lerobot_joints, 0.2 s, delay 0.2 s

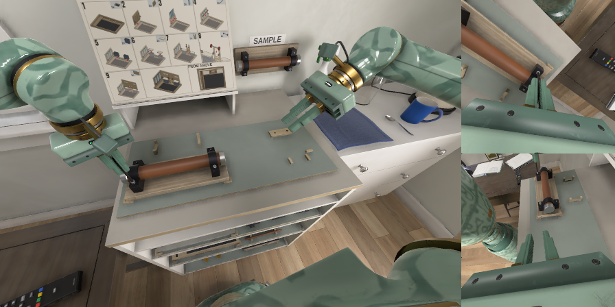R joints 83 83 -65 113 -72 86 -88, 421 -275 183, 2 75 -66, 100 -2 1, 20. L joints 124 33 -110 108 -103 94 -120, 471 135 129, 1 1 -100, -31 95 1, 4. Torso joints 262. Base. Head -20 49. Camera 171 -27 443, 61 -22 -76, -34 -94 0
{"right_j1.pos": 83.3, "right_j2.pos": 82.6, "right_j3.pos": -65.2, "right_j4.pos": 112.8, "right_j5.pos": -72.0, "right_j6.pos": 86.2, "right_j7.pos": -88.2, "right_grip.pos": 18, "left_j1.pos": 123.6, "left_j2.pos": 33.3, "left_j3.pos": -109.5, "left_j4.pos": 108.3, "left_j5.pos": -102.6, "left_j6.pos": 93.9, "left_j7.pos": -120.0, "left_grip.pos": 4, "t1.pos": 262.1, "forward.pos": 0.0, "left.pos": 0.0, "turn_left.pos": 0.0, "pan.pos": -20.2, "tilt.pos": 49.4}

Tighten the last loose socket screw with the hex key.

{"right_j1.pos": 83.3, "right_j2.pos": 82.6, "right_j3.pos": -65.2, "right_j4.pos": 112.8, "right_j5.pos": -72.0, "right_j6.pos": 86.3, "right_j7.pos": -88.2, "right_grip.pos": 18, "left_j1.pos": 123.8, "left_j2.pos": 33.8, "left_j3.pos": -108.2, "left_j4.pos": 108.0, "left_j5.pos": -102.7, "left_j6.pos": 95.9, "left_j7.pos": -104.1, "left_grip.pos": 0, "t1.pos": 262.1, "forward.pos": 0.0, "left.pos": -0.1, "turn_left.pos": 0.0, "pan.pos": -20.1, "tilt.pos": 49.4}
